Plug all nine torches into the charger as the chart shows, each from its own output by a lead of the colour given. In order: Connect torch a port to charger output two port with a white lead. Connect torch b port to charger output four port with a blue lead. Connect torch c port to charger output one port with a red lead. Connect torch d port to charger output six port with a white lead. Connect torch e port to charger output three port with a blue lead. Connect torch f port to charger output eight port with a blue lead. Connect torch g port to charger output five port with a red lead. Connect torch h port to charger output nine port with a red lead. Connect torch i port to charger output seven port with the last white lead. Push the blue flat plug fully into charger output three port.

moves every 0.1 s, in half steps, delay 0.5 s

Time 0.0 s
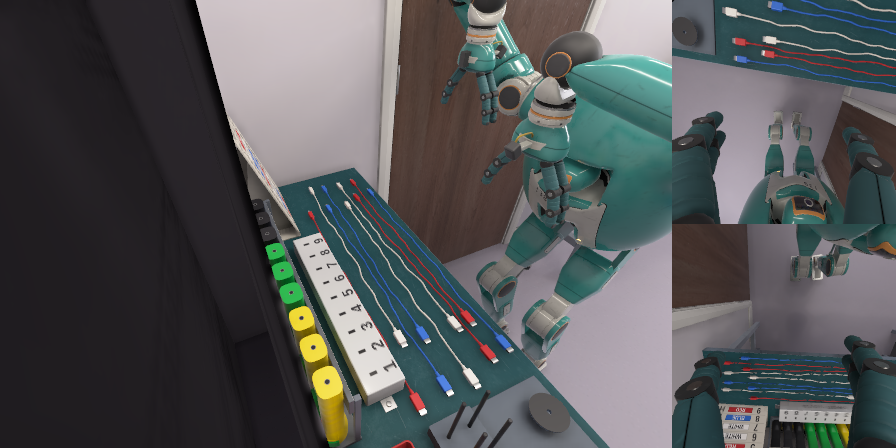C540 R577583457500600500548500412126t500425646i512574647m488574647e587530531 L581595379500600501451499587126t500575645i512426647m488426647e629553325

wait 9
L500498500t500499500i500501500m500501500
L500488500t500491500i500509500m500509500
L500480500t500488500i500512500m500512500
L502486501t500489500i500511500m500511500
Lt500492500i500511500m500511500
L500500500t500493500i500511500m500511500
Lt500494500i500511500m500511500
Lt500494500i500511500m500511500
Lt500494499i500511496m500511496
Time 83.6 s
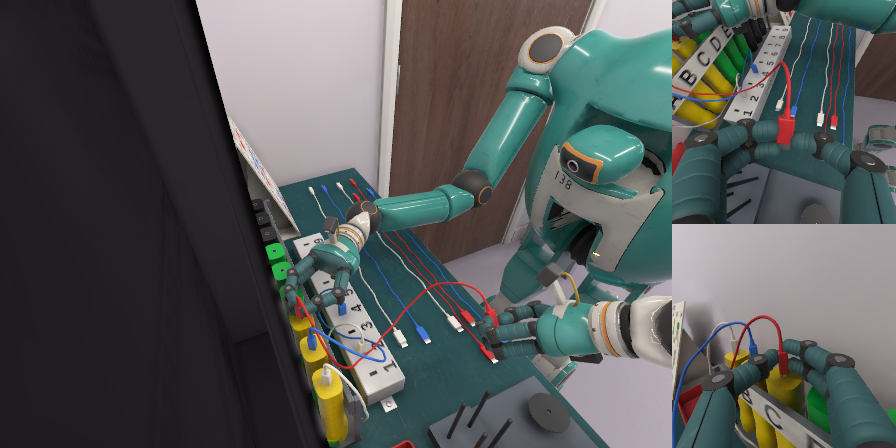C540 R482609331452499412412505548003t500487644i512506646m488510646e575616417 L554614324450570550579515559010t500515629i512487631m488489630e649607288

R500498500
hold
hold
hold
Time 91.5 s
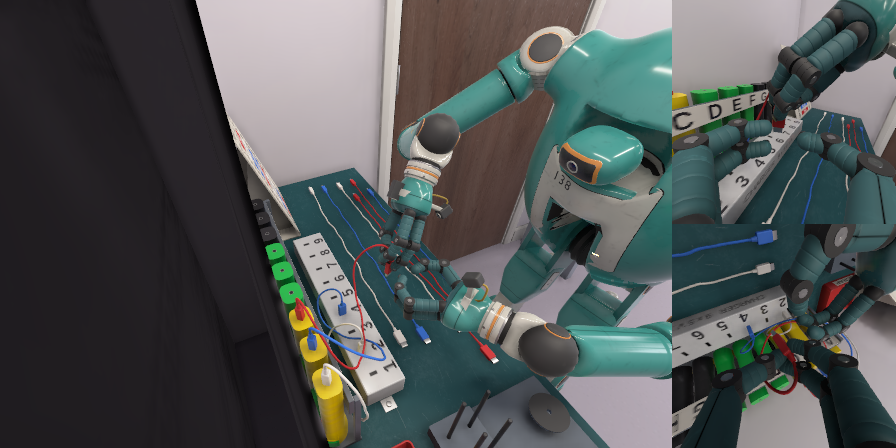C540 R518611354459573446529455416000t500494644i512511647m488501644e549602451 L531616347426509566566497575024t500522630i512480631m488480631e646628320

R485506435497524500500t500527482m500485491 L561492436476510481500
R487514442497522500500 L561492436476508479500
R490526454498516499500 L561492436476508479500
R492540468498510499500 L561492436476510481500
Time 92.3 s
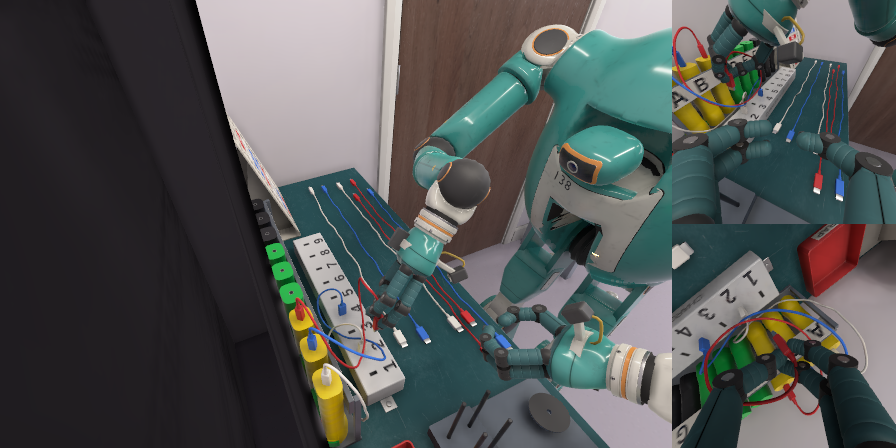C540 R511615327445574461498452412000t500495644i512511647m488499643e553597419 L560614317442551563575502566024t500521630i512480631m488480631e660613290

R500536500 L532496466487504487500
R500522500 L518498481493504492500
R500510500 L506500492497502498500
hold
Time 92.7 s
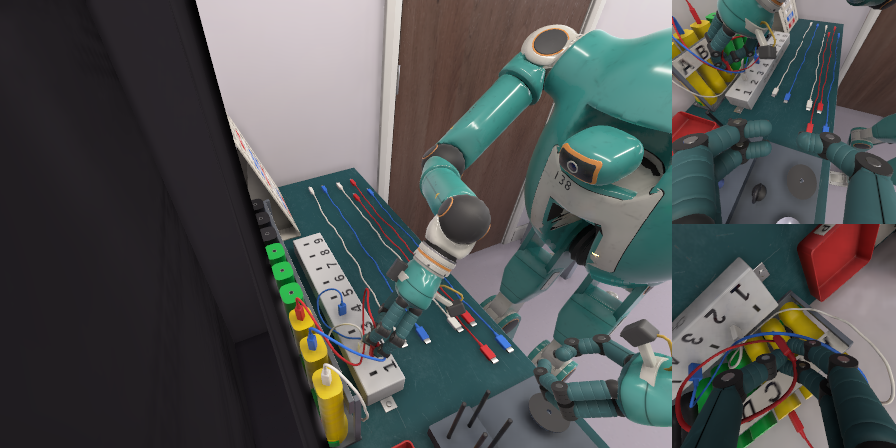C540 R510626324444573462496451413000t500495644i512511647m488499643e557601418 L571613305453567557579503561024t500521630i512480631m488480631e666603280

L500500500
hold
R502504501
R506510505498496496500
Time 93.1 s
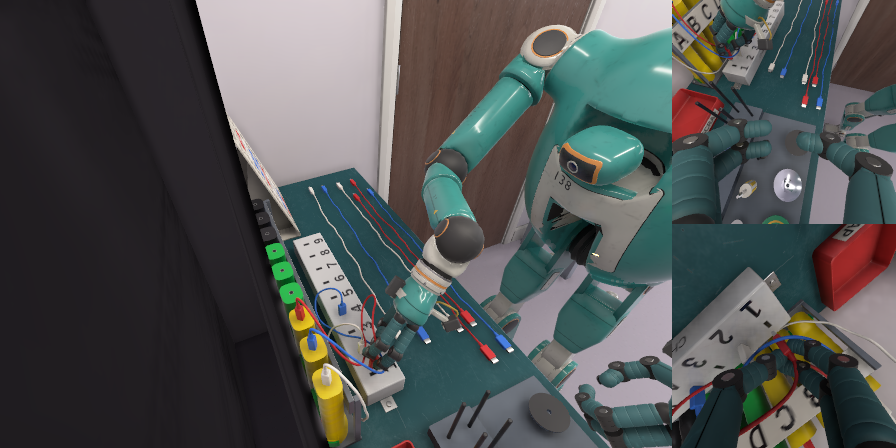C540 R510634324444573462495451413000t500495644i512511647m488499643e558603419 L578612298460575553581502559024t500521630i512480631m488480631e668599277

R509514505498496493500
R502512501498498496500
R497508498
R494506498
R496506499
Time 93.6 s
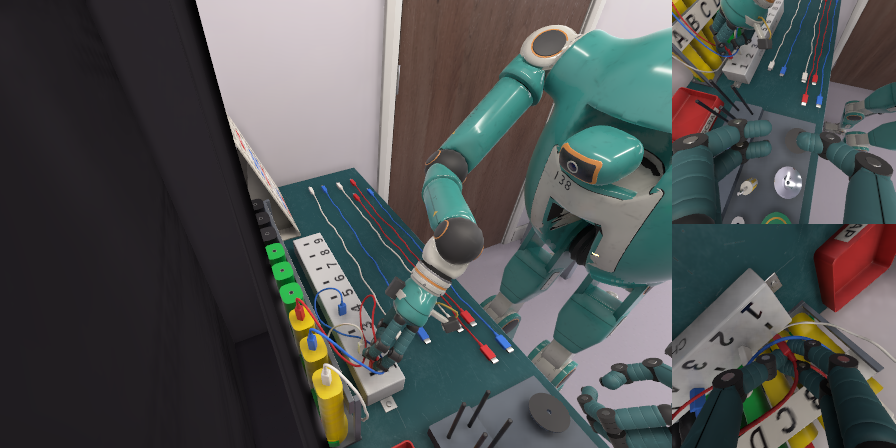C540 R511634324444573461496451413000t500495644i512511647m488499643e559604420 L578612298460575552581503559024t500521630i512480631m488480631e668599277

R500506500
R502506501
R500508500
R497510500
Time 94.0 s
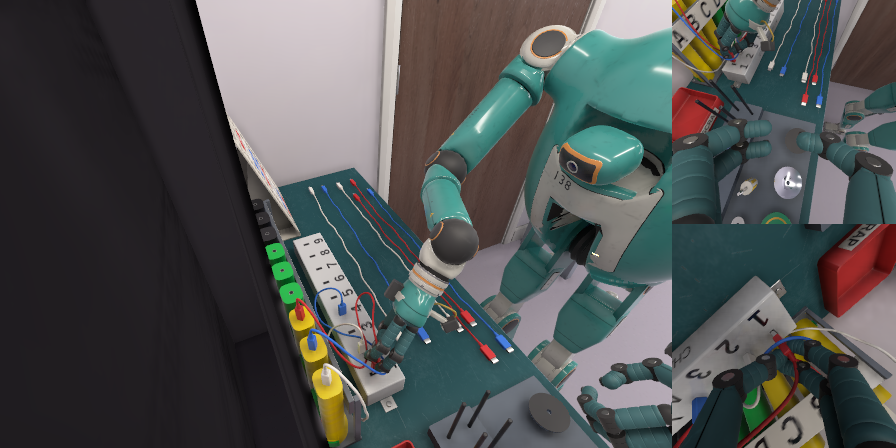C540 R511637325446574460496450413000t500495644i512511647m488499643e559605420 L578612298460575552581503559024t500521630i512480631m488480631e668599277

R499512502
R499512504
hold
hold
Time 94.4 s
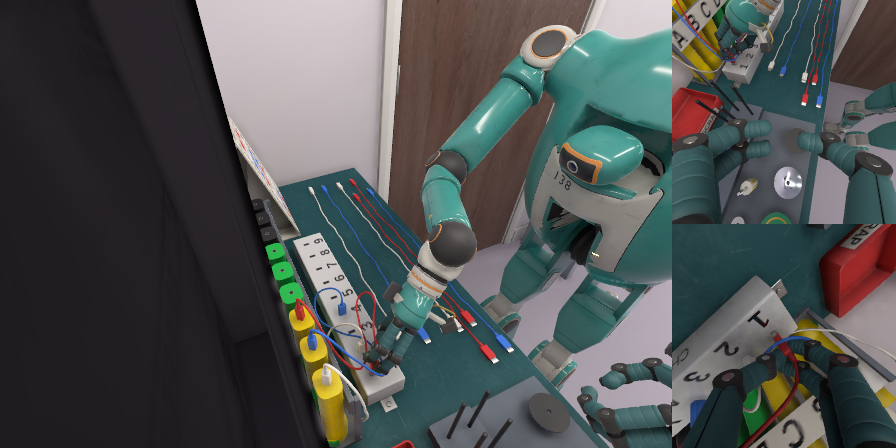C540 R510638325446574460496450414000t500496644i512511647m488499643e559605420 L578612298459575552581503559024t500521630i512480631m488480631e668599277

R498514503497498495500
R495520503493496489500
R495522503
R496524505500500497500
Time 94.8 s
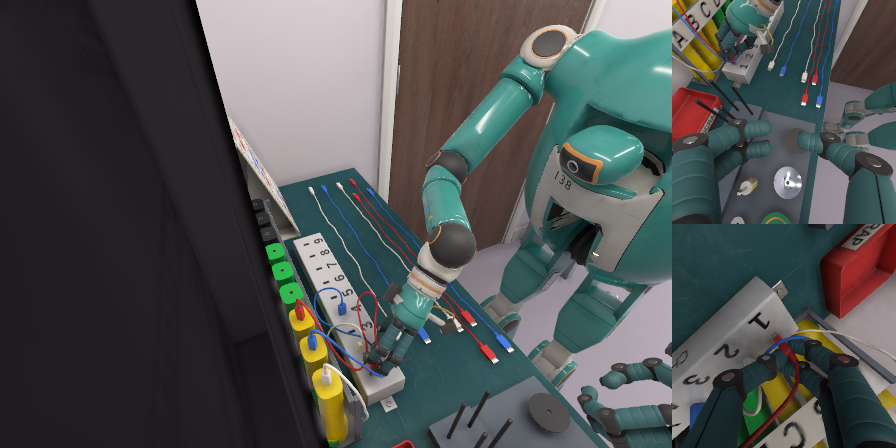C540 R511638325446574459496449414000t500496643i512512647m488499643e559605420 L578612298460575552581503559024t500521630i512480631m488480631e668599278

R498524503
R498520503t500523485i500471486
R499510502
R499496502
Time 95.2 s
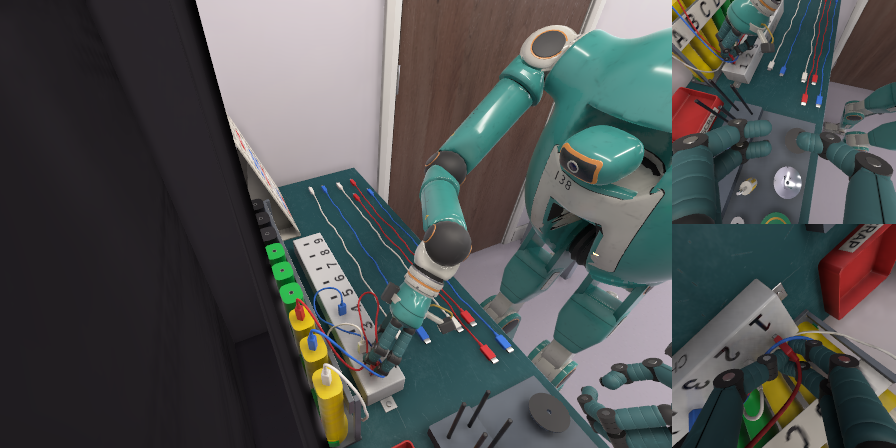C540 R510639325450574455496446416000t500497643i512513647m488500643e559606422 L578612298460575552581503559024t500521630i512480631m488480631e668599278

R499494502
hold
hold
hold
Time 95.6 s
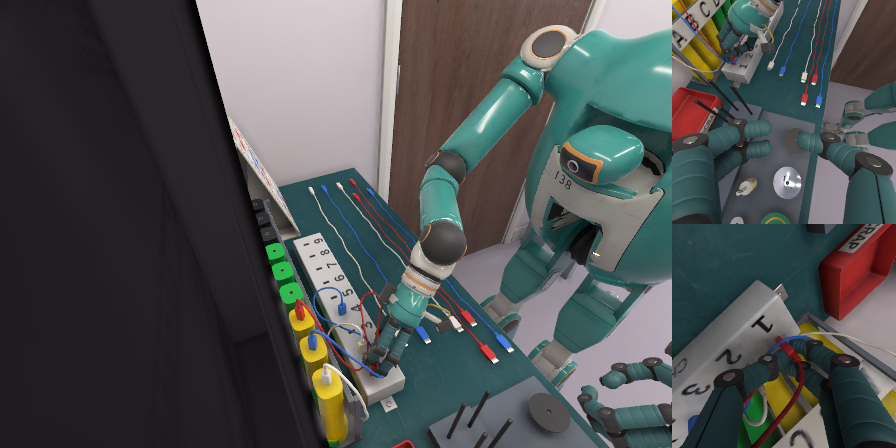C540 R510640325450574454496446416000t500498642i512513648m488500643e559607423 L578613298460575552581503559024t500521630i512480631m488480631e668599278

R499500502i500472486 Li500501500m500501500
Rt500514490i500480490m500494496 Lt500499500
R500500500t500496499i500496496m500509501
R501500498t500483502i500507498m500520503
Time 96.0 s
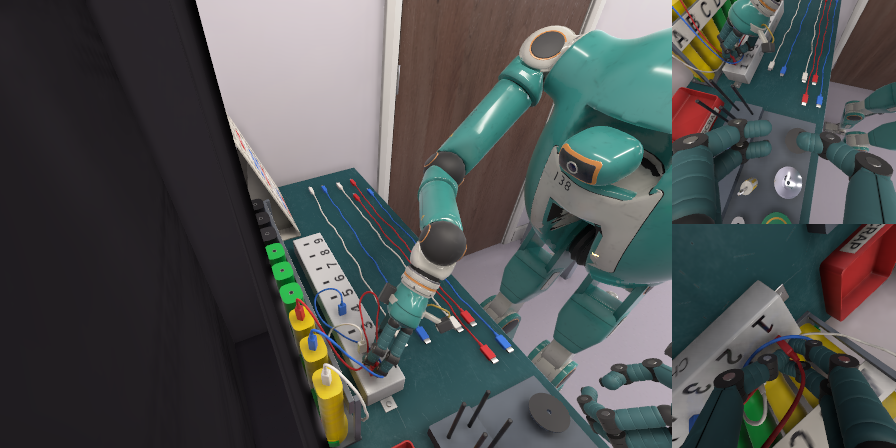C540 R510640325451575455495446416000t500497643i512513648m488500643e559606422 L577612298459575552581503559024t500521630i512480631m488480631e668599277

R502502497t500481503i500509499m500522504
R507500498t500483503i500510500m500520504
R512494504t500493501i500505501m500509502 L498504506498500499500
R519484515t500499500m500502500 L494504513497500498500
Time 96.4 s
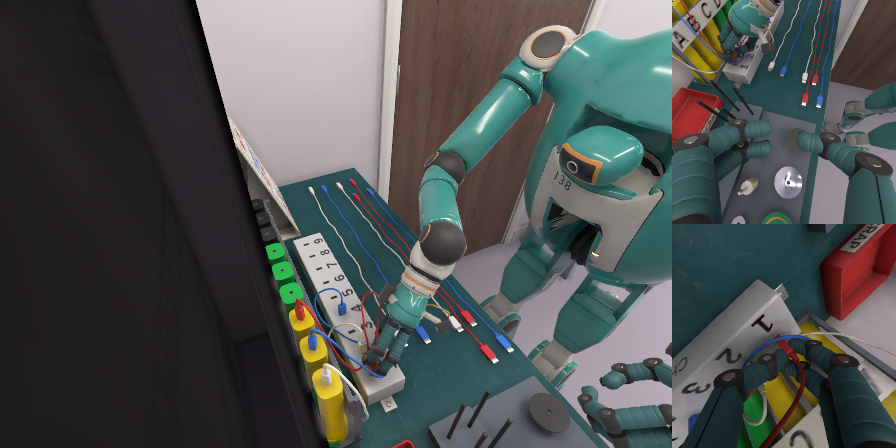C540 R510640325450574455495446416000t500496643i512512648m488500643e559606422 L577612298459575552581503559022t500520630i512481631m488481631e668598277

R526474535500502497500i500499500m500499500 L490506525494502495500
R525468555498504496500t500505500i500496500m500495500 L486510534492504494500
R516472576498508493500t500505500i500495500 L482512542489504494500
R504476592497512490500i500495500m500494500 L483512545488502493500
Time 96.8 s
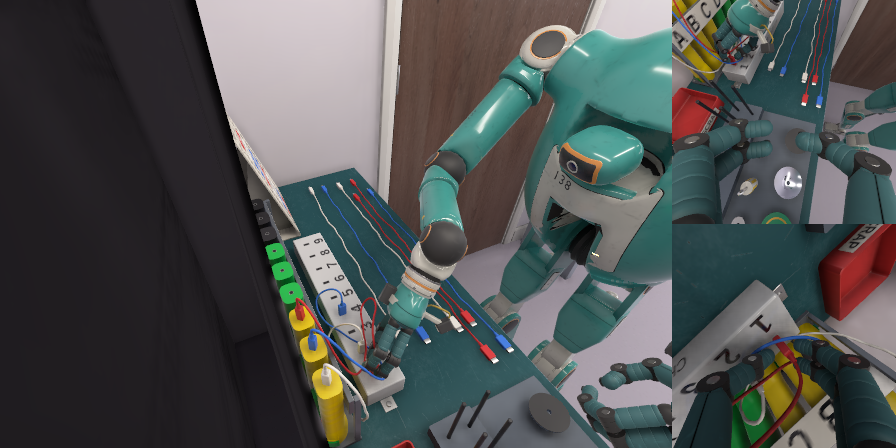C540 R511639325450574455495446416026t500478646i512521646m488522646e559606422 L577612298460575552581503559022t500520630i512481631m488481631e668599277

R494482602496514489500t500506498i500495498m500495498 L483512548489502491500e463506509
R486488606494514488500t500517493i500487495m500487495 L481514546491504493500
R480490609493516487500t500500501i500500501m500499500 L480514548491504493500
R480488609493516487500t500495502i500503502 L481512546488504493500
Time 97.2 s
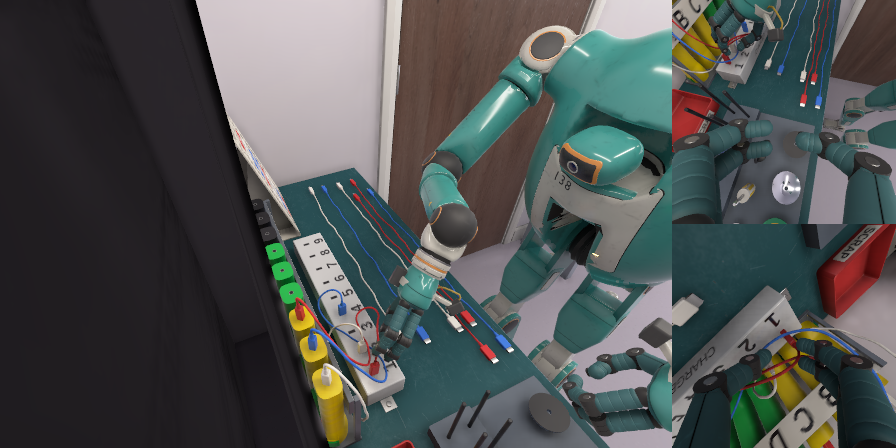C540 R516633334451575455492445417024t500480646i512520647m488521647e559611432 L575614304463579549582503557022t500520630i512481631m488481631e663598278

R483488609496516486500 L483512548488504493500
R483488609496516486500 L483514548489504491500
R482490608494516488500 L481514546489504491500
R480490609494516488500 L481514546488504493500
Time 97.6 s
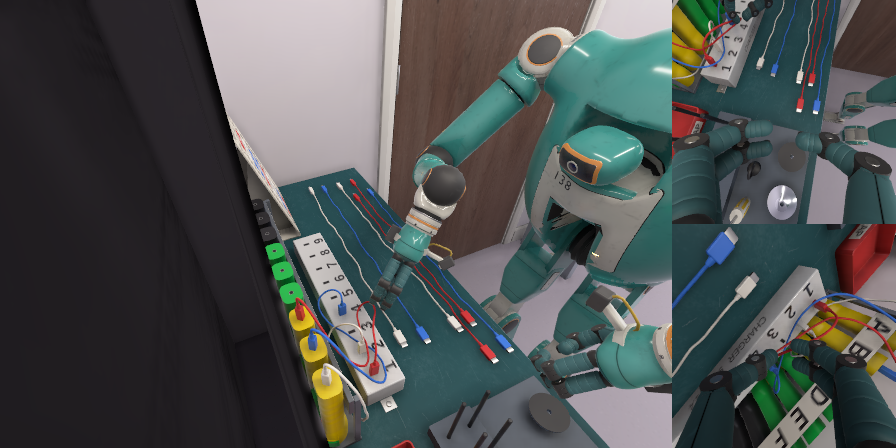C540 R515629357453577457479443420002t500491642i512511644m488511644e559615450 L571617315469585543584503555022t500520630i512481631m488481631e654599280

R480488609494514488500 L481512546489502494500
R482490608496514486500 L481512546491502493500
R483494606497516485500 L481514546489504491500
R482498608498518486500 L480514548488504493500
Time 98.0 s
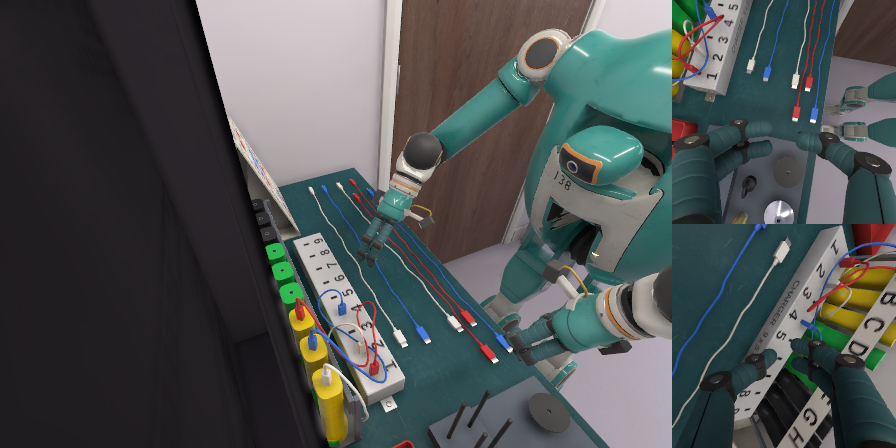C540 R511626381455580459464442427015t500483645i512516647m488516646e562616468 L567620325475590536585503552022t500520630i512481631m488481631e644599283

R483508606502518484500 L481514546488504493500
R484516604508518481500 L483512548489504494500e453484524
R484522604513518480500 L484516543491504493500e457474519
R482528603513518480500 L484520536489502491500e460480522
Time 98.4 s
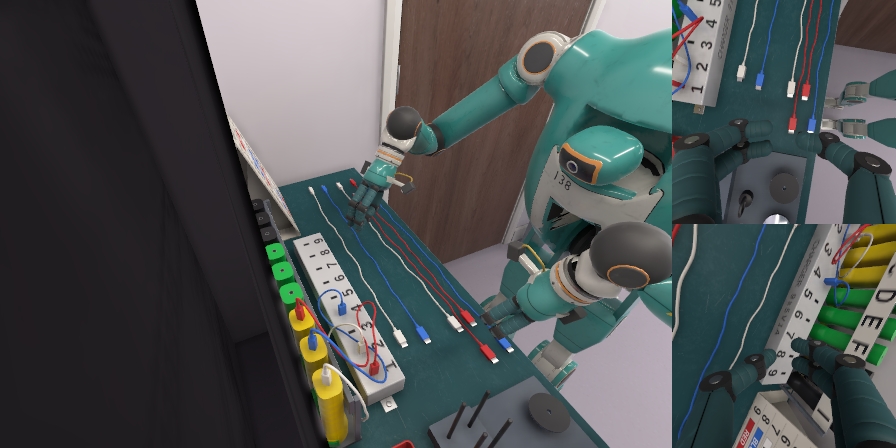C540 R507624406459582460450443434015t500483645i512516647m488516647e567614484 L563623335481594529587502550022t500520630i512481631m488481631e633598288

R482530603514518478500 L488528529489502494500
R484530604514518478500 L492538519489504494500
R482526603516518480500 L495542509489504494500
R482530603516518480500 L498548503489504494500
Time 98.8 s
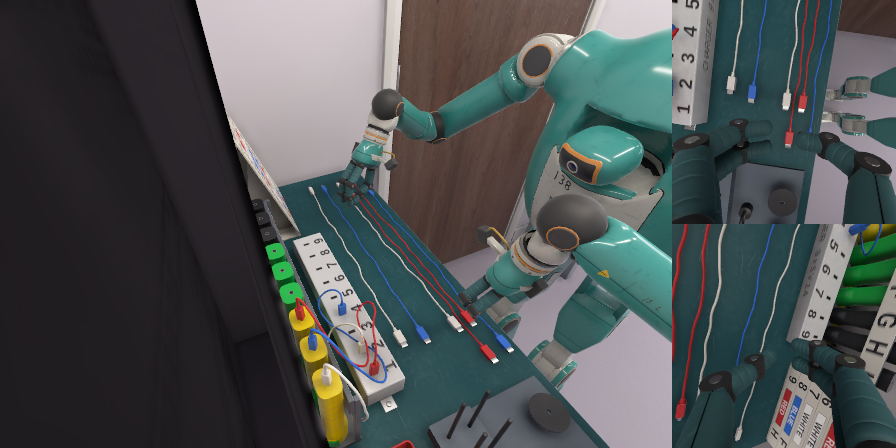C540 R504626430465588468435453441015t500483645i512516647m488516647e571610495 L560626346487597520588502547022t500520630i512481631m488481631e623594294

R484530602513518480500 L500550500489504494500
R485532600513518480500 L500550500489504494500
R487534584514516483500 L499546502489502494500
R489536565510512487500 L499542502491502495500
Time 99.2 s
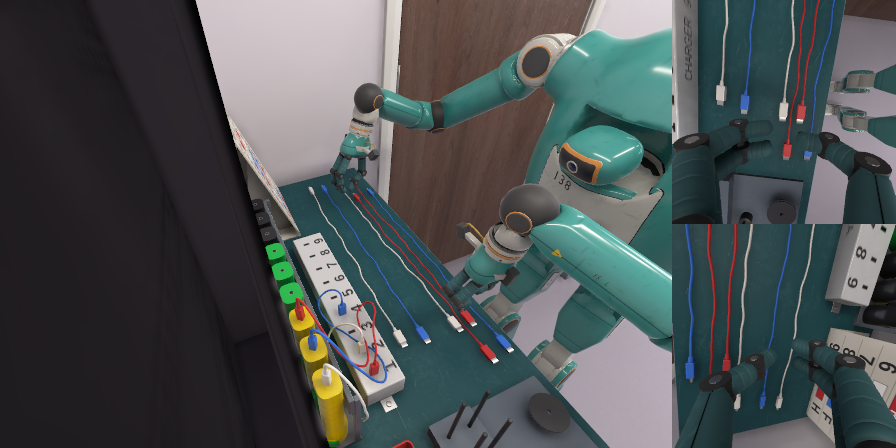C540 R501633453477596482420470447015t500483645i512516647m488516647e572604502 L557633351493599512590501544022t500520630i512481631m488481631e617594299

R492532539506506492500 L500530500494502498500
R497524520505502497500 L501518498497502498500
R499514507503502500500 L500508500
hold
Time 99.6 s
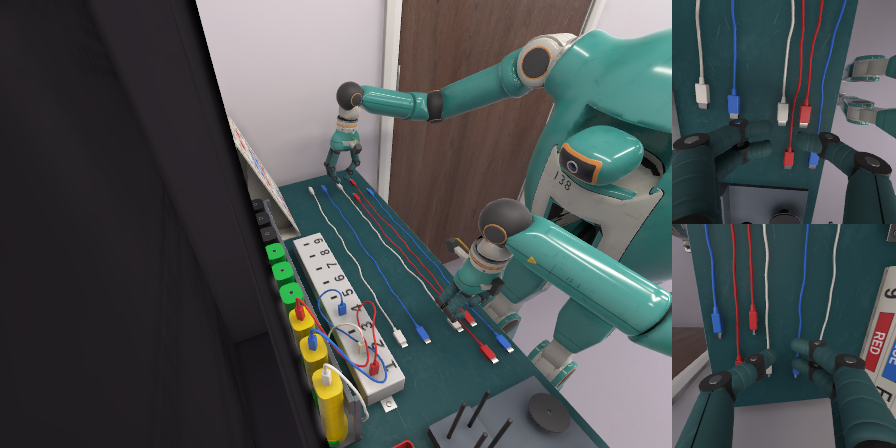C540 R499640476491599494411489456015t500483645i512516647m488516647e571599506 L557644351498600504591500542022t500520630i512481631m488481631e616597303

hold
R500500500 L500500500
R500502500 L500502500
R500516500500498500500 L497514500
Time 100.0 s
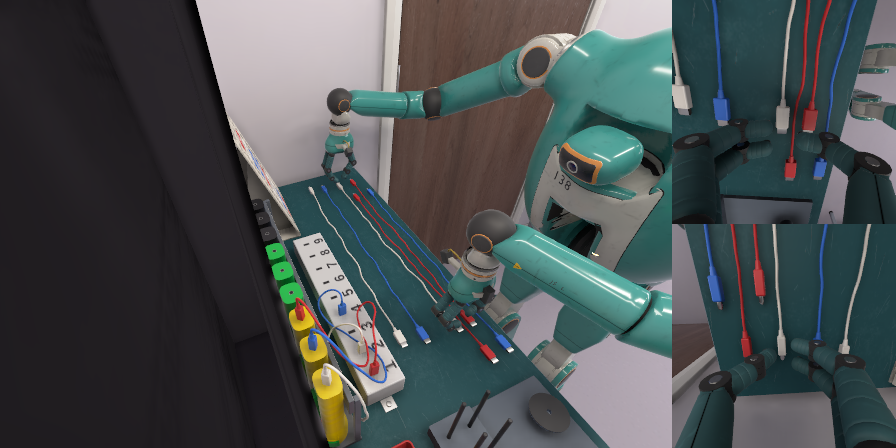C540 R497646484496600498408496460015t500483645i512516647m488516647e570599505 L557650351500600500591500540022t500520630i512481631m488481631e615598305

R502528501 L494526501
R502528501 L496528499
R500522500 L498522499
R500516500 L500516500
R500510500t500504500i500496500m500496500 L500514500t500496500i500504500m500504500
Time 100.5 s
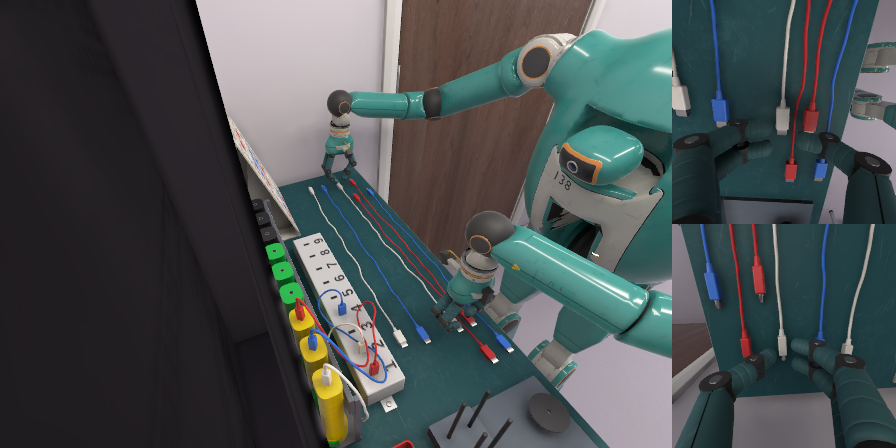C540 R497648484496600498409496460015t500483645i512516647m488516647e571600505 L557651351500600500591500540022t500520630i512481631m488481631e615598305

R500506500t500505500i500495500m500495500 Li500505500m500505500
Ri500495500m500495500 L501512498i500505500m500505500
Rt500505500i500494500m500495500 Lt500498502i500505500m500505500
Rt500501500i500499500m500499500 Li500505500m500505500
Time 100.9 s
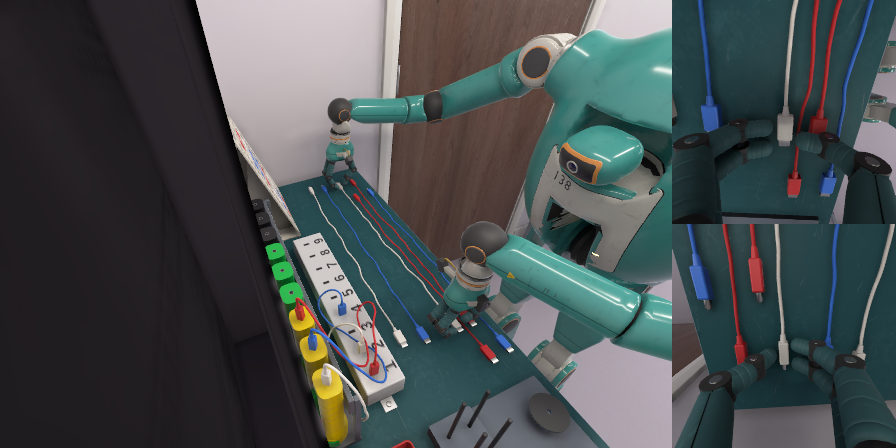C540 R498653484496600498409496459015t500483645i512516647m488516647e572601504 L557656351500600500592499540021t500519629i512481631m488481631e616600307

Rt500512495i500491496m500492496 Lt500503502i500501500m500505500
Rt500523488i500483491m500483492 Lt500501501i500502499m500502499
Rt500530482i500477488m500477488 Lt500497499i500504497m500504497
L501510498t500493497i500507496m500506495
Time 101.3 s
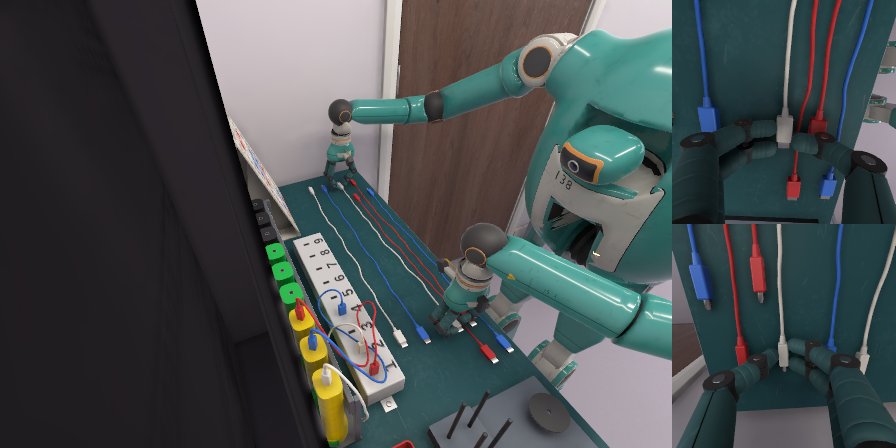C540 R498653484496600499409496459008t500486646i512512647m488512647e572601504 L557657351501600501592499540012t500515627i512486631m488487631e616600307

Ri500477488 Lt500494498i500505498m500505497
L501506498t500498499i500502499m500502499
L501502498t500501500i500499500m500499500
Lt500503500i500497500m500498500
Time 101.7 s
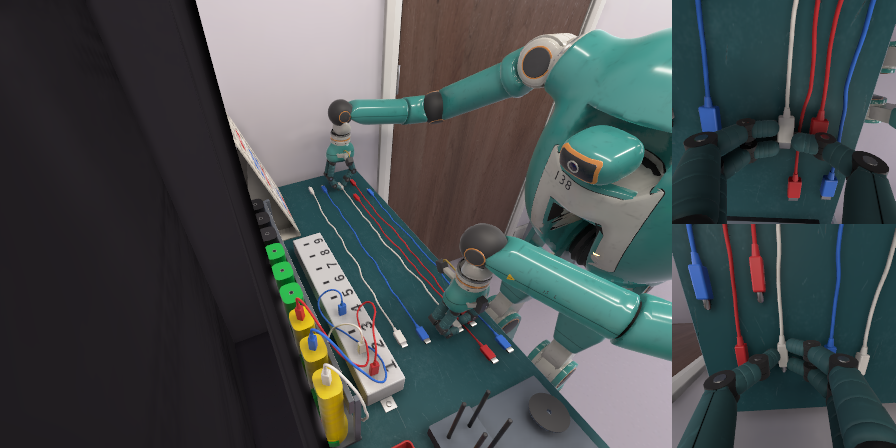C540 R498653484496600499409496459005t500488644i512510646m488510646e571601504 L557657351501600501592499540011t500516627i512488631m488488631e616600307

L498504499t500504500i500496500m500496500
L498508499t500506501i500495500m500495500
L500510500t500507503i500495500m500494500
Lt500508504
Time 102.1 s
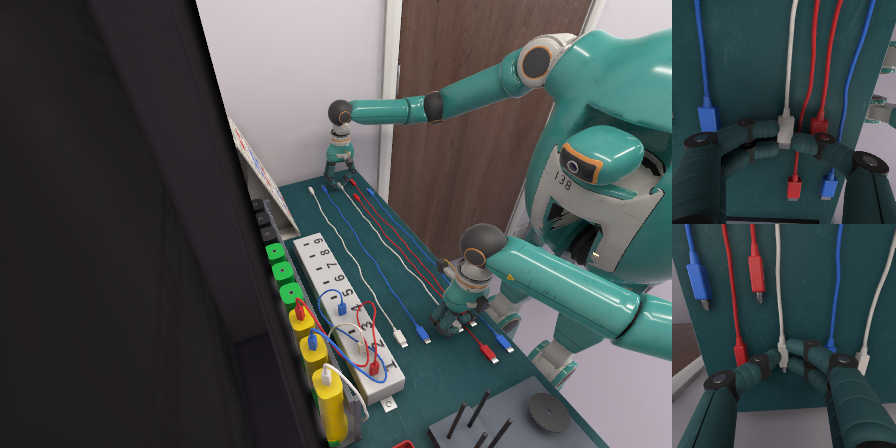C540 R498654484496600499409496459004t500488644i512510646m488510646e572601504 L557657351501600501592499540011t500515627i512487630m488488631e616600307

Lt500498505i500504501m500505500
Lt500496504i500505500m500505499
Li500505500m500506500
Lt500498503i500505500m500505500
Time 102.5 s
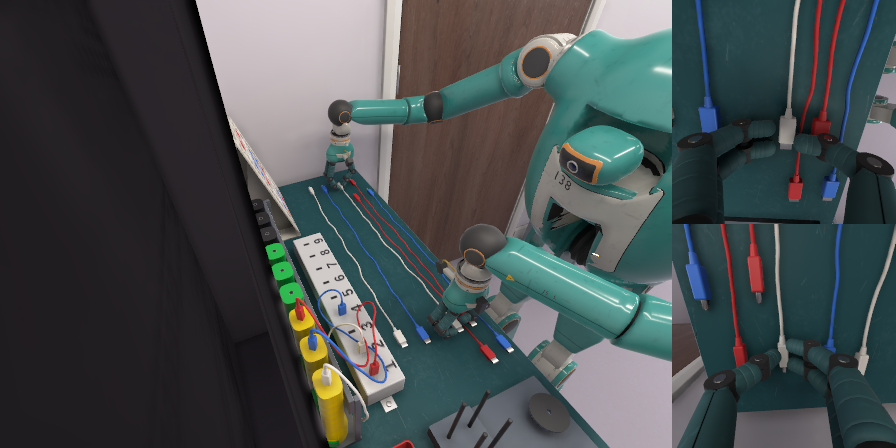C540 R498654484496600498409496459004t500488644i512510646m488510646e572601504 L556657351500600500591499540019t500518625i512482630m488483631e616600307

Lt500503502i500502500m500505500
L501512498t500502501i500501499m500501499
Lt500498499i500504497m500504497
Lt500493498i500506497m500506496
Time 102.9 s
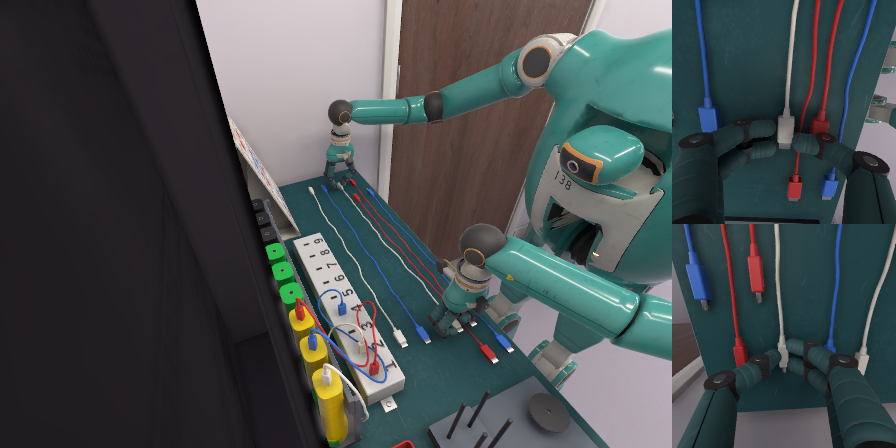C540 R498654484496600498409496459004t500489644i512510646m488510646e572601504 L557657351501600501592499540012t500515627i512485631m488486631e616600307

Li500506497
Lt500492498i500507497m500508496
Rt500527485m500477488
hold
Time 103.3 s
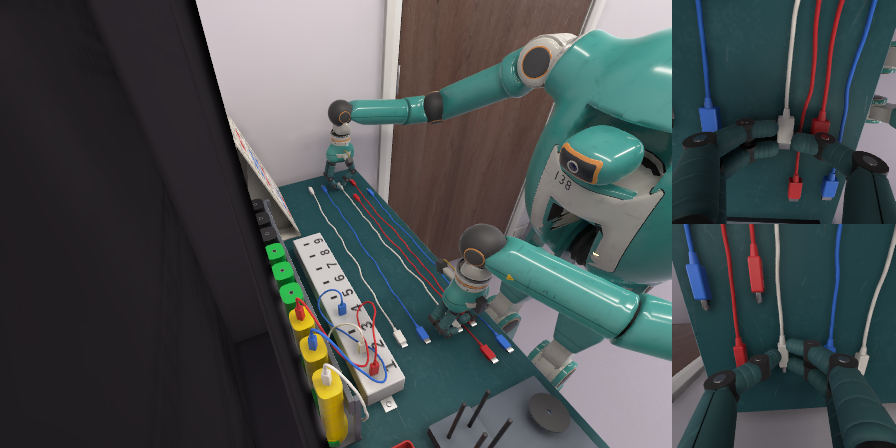C540 R498654484496600498409496459004t500489644i512510646m488510646e572601504 L556657351501600501592499540011t500515627i512487630m488487631e616600307

Li500508497
hold
hold
R498490499 L501506498
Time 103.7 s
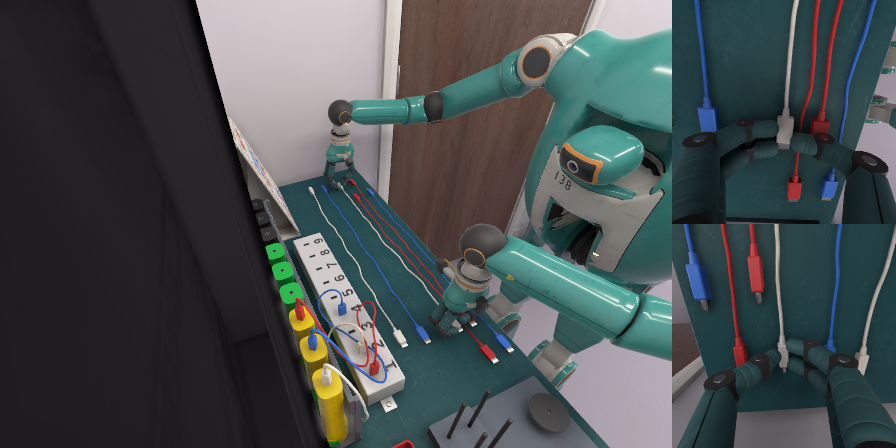C540 R498654484496600498409496459004t500489644i512510646m488510646e572601504 L557657351501600501592499540010t500514627i512487630m488488630e616600307

R500474497 L501498498
R498454486493500502500 L501486498
R498444470486502504500 L501472498
R496442451478504506500 L500462500t500494497i500505498m500504499
R495446432469506507500 L500460500t500494496
R495452419465506508500 L498460499
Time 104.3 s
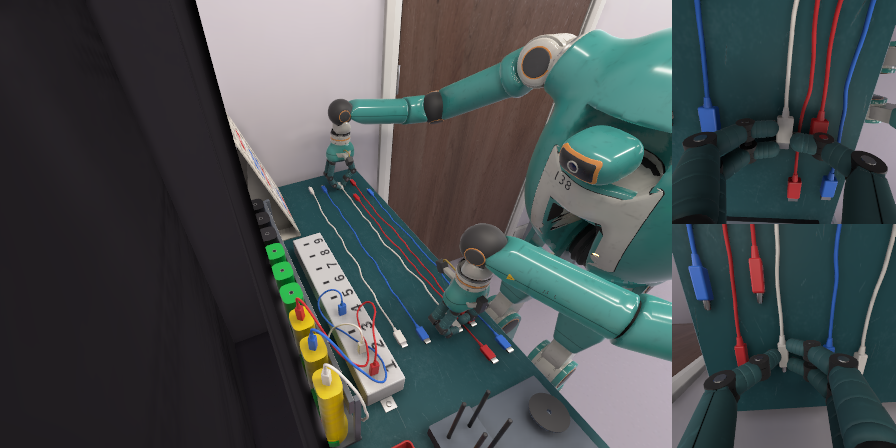C540 R498651484496600498409496460004t500488644i512510646m488510646e571601505 L557657351501600501592499540010t500514628i512487630m488489630e616600307

R494456414463508509500 L500462497503500502500m500504498
R494456411463508509500e498534463 L498466496508500503500e504486482
R492456413461508510500 L496472492511498506500
R491458411461508510500 L494474488512496507500
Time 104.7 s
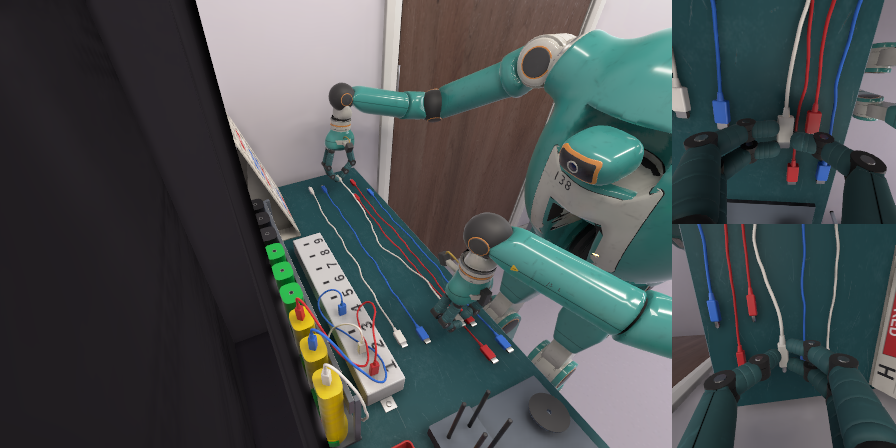C540 R496638473491598482408485464004t500488644i512510646m488510646e570601504 L557649351500600500591500540009t500515629i512487631m488489631e615597305

R492460413461508510500 L496478486515496507500
R494458411461508510500 L496480486517498508500
R494460411463508509500 L494480488517498511500
R492462410465508503500 L493478487515496510500
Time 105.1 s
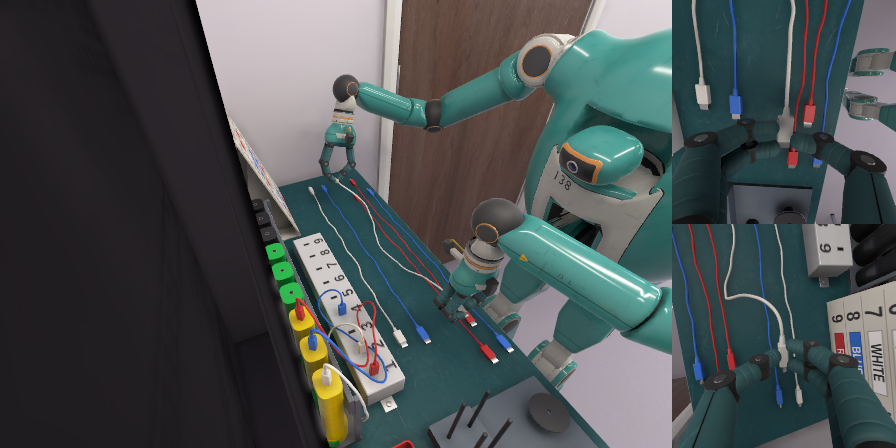C540 R494628453481588457408469476004t500488644i512510646m488510646e570607497 L556641350497600505591501541009t500515629i512487631m488489631e615594302

R493466408467508500500 L493478487517496508500
R494472404468510495500 L494478485517496508500
R494474404470510489500 L496480486515496510500
R493474403471510488500e492516425 L496480486515498510500
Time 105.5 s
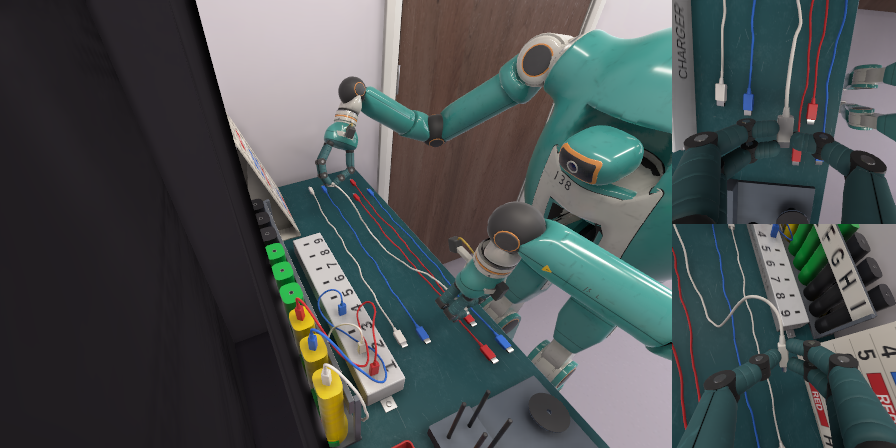C540 R492618433472571435410457493004t500488644i512510646m488510646e571615487 L554636347490598517590502543009t500515629i512487631m488489631e620595297

R493476403471510488500 L494480488517498511500
R494478404471510488500 L493478487515496510500t500493495i500504498m500503498
R494478404471510488500 L493478487517496508500
R494476404473510486500 L493480487515496510500
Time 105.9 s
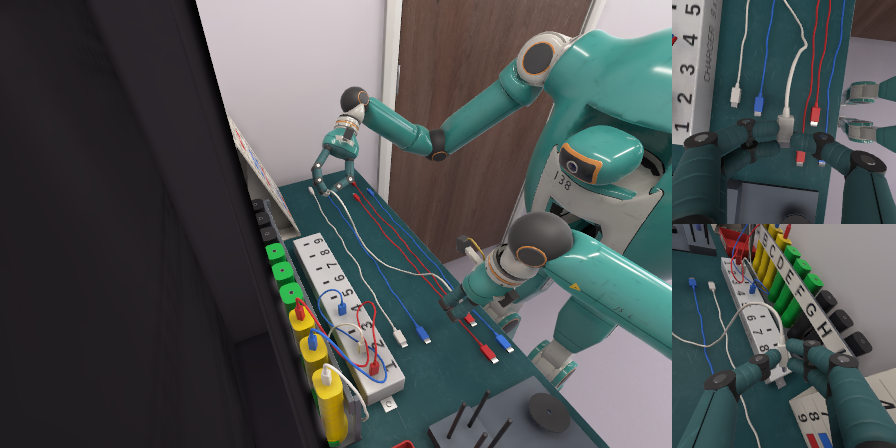C540 R490611411469554422409461509004t500488644i512510646m488510646e569619474 L553631344483595528589502546009t500515629i512487631m488489631e625596293

R494476401471510488500 L496480486515496510500
R491482401472510491500 L496478486517498511500
R487488403472510491500 L493478487517498511500t500493496i500506498m500505498
R480498406471512492500 L493480487517496508500
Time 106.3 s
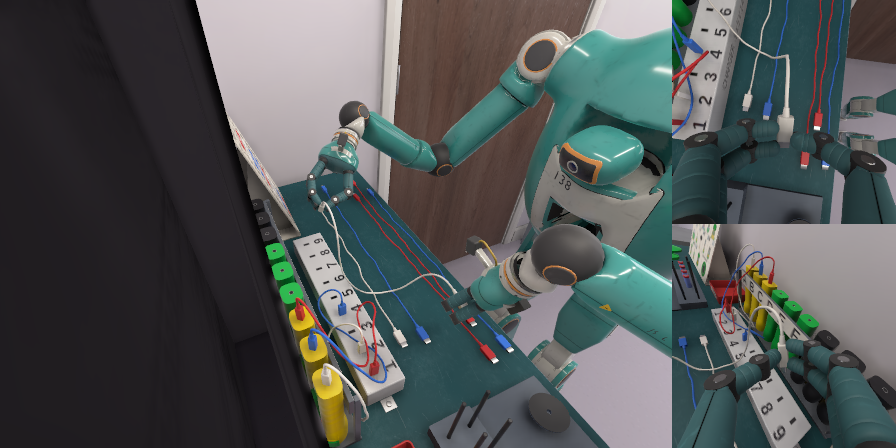C540 R488604387467537413407475525004t500489644i512510646m488510646e568622457 L551625341475588540587503549009t500514628i512487631m488489631e629598291

R472510409471512495500 L493480487515496510500
R469520417471512498500 L494482488514496508500
R469522430474512500500 L496484489512498507500
R476520450482510501500 L496488492511498506500
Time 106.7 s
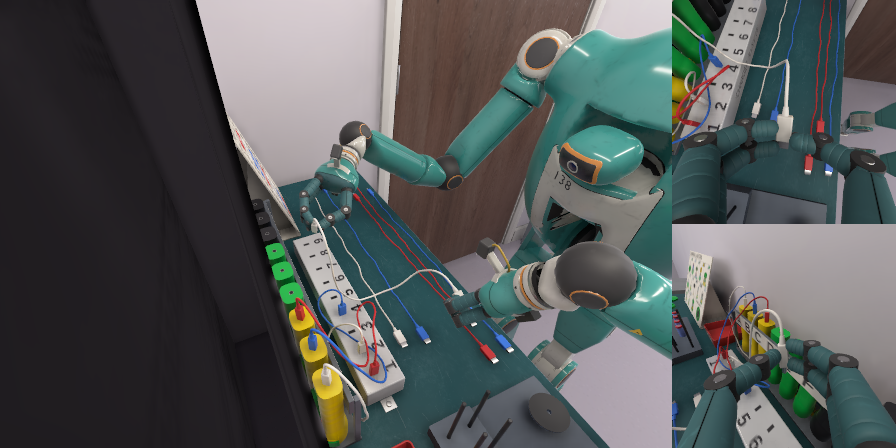C540 R486600367463523410407488535004t500489644i512510646m488510646e569622441 L550621339468581549586503551009t500514627i512487631m488488631e634599289

R485514468489506501500 L498492496i500508496m500507497
R493508487 L500496500502500501500
R497502498498502499500 L500498500
Li500508495m500507496
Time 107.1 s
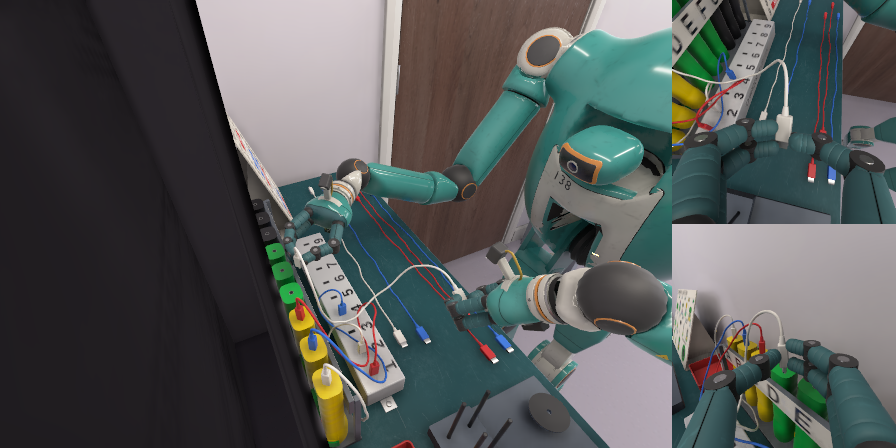C540 R479603349456505410410498544004t500489644i512510646m488510646e572619427 L548617337462574556584503554009t500513627i512486632m488488632e637601289

hold
Li500509495
Lt500493497
R502504501501500498500 Lm500508496
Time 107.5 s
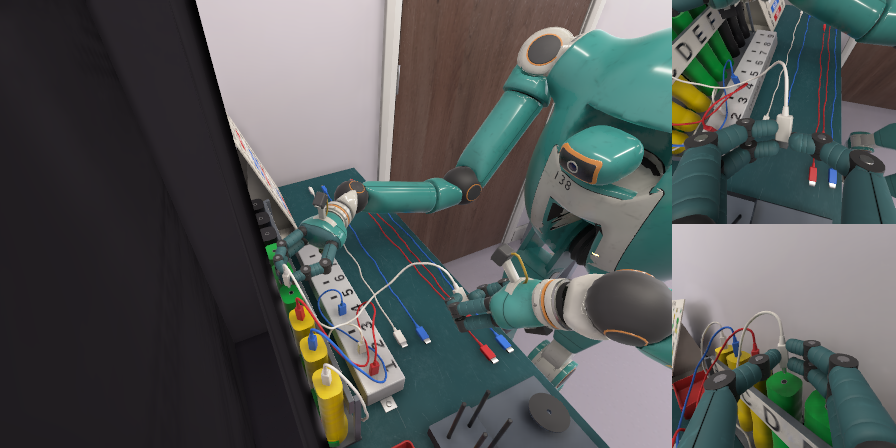C540 R477605345453500412412500547004t500489644i512510646m488510646e572618424 L548615336461571558584502554009t500513627i512486632m488488632e638602289

R505512504501500496500 Lt500493496
R505514504501500496500 Lm500508495
R500510500 Lt500492495i500509494
R498506496
R497506495 Li500510494
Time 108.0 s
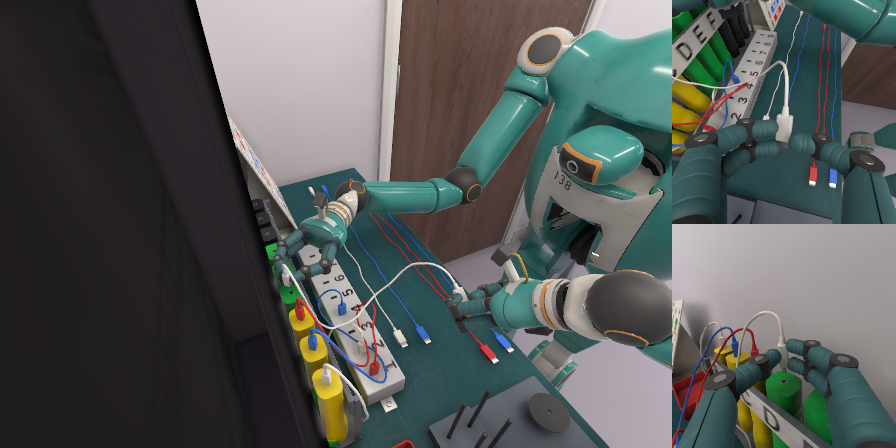C540 R477605345453500412412500547004t500489644i512510646m488510646e572618424 L548615336461571558584502554009t500513628i512486632m488488632e638602289

R498506496
R500508500
R502514501
R500520500
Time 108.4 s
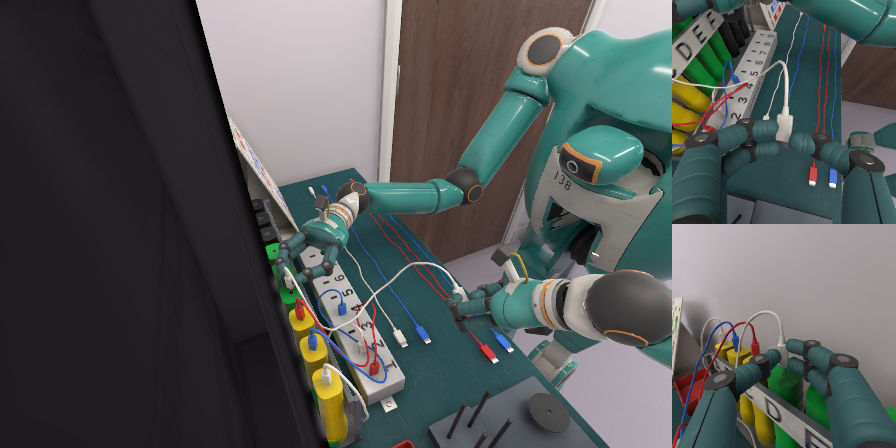C540 R477607345453502412412502547004t500489644i512510646m488510646e573619424 L548615336461572558584502554009t500513628i512487632m488488632e638602289

R500520500t500526486i500476487m500476487
R500518500
hold
hold
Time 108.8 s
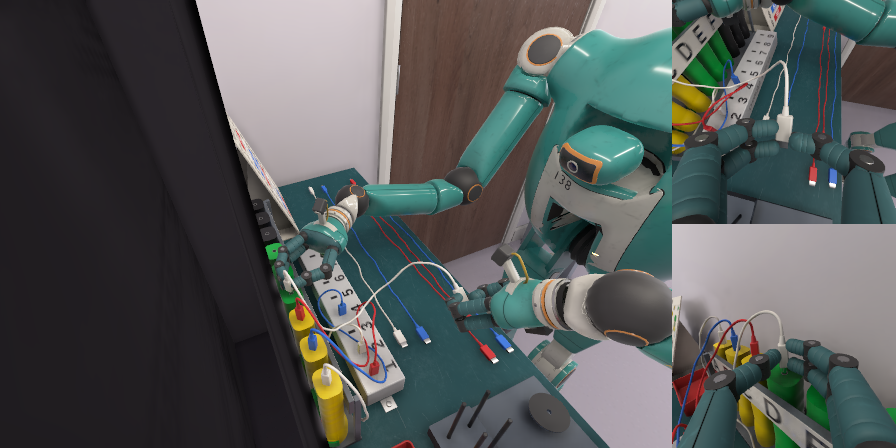C540 R477608345453501412412502547004t500489644i512510646m488510646e573619424 L548615336461572558584502554009t500513628i512487632m488488632e638601289

hold
R500510500t500514494i500487495m500488495
R500506500t500501500i500499500m500499500
R500502500t500499500i500501500m500501500
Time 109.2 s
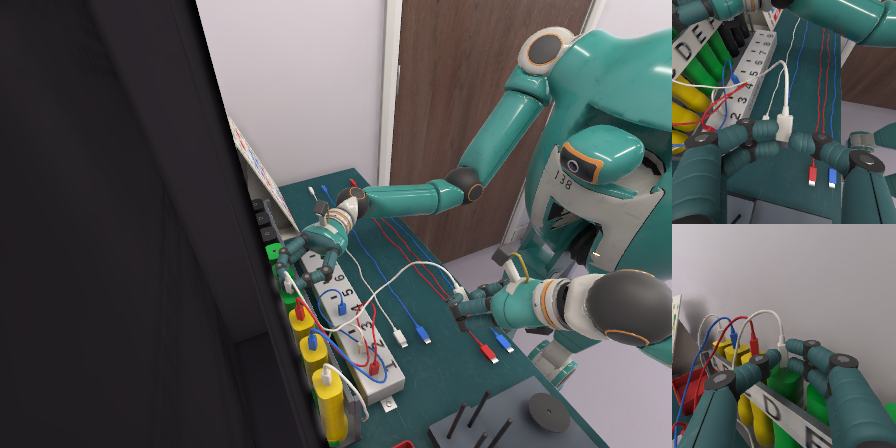C540 R477609345453501412412501547004t500488644i512510646m488510646e573618424 L548616336461571558584502554009t500513628i512487632m488488632e638602289

R500500500t500498500i500502500m500502500
R498496499503500500500t500499499
R498494496506500499500
R499490494507500498500
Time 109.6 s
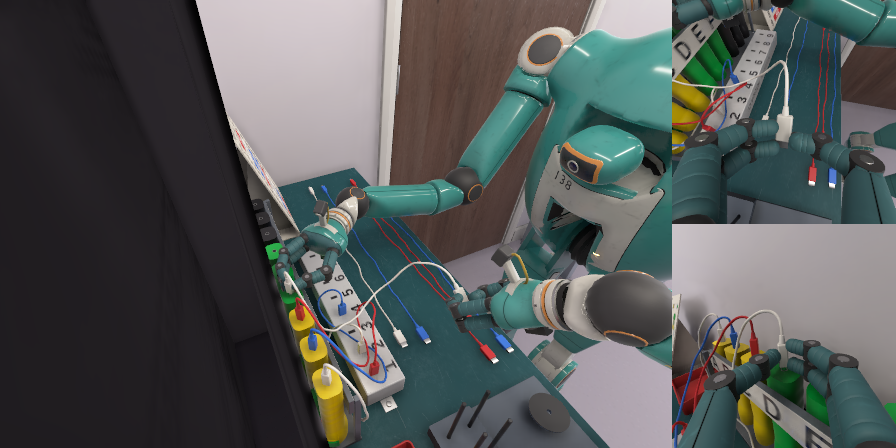C540 R477609345453501412412502547006t500487645i512510647m488511646e573619424 L548616336461572558584502554009t500513628i512487632m488488632e638602289

R499488494508500499500t500502501i500495500m500496500
Rm500495500
Rt500503501i500494500m500499500
R500504500t500501500m500498499
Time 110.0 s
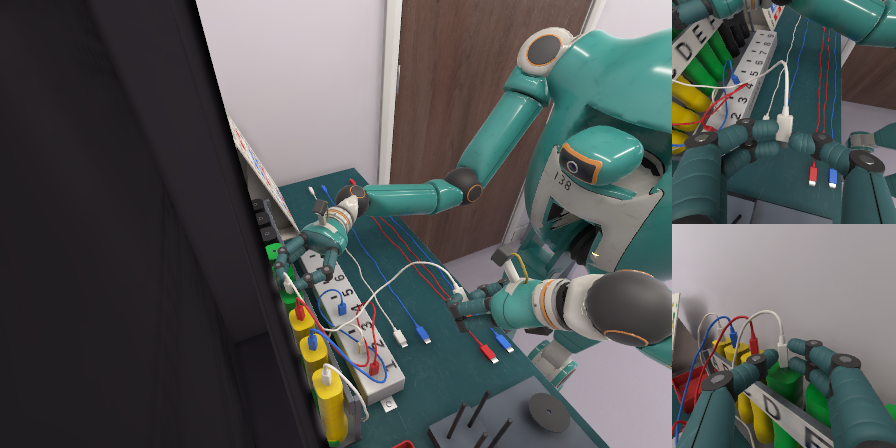C540 R477609344453504412412501547010t500485644i512513647m488513647e572618424 L548615336461572558584502554009t500513628i512487632m488488632e638602288

Rt500511495i500491496m500490496
Rt500523488i500482490m500480491
Rt500531482i500476486m500474487
R502502501497500500500t500530482
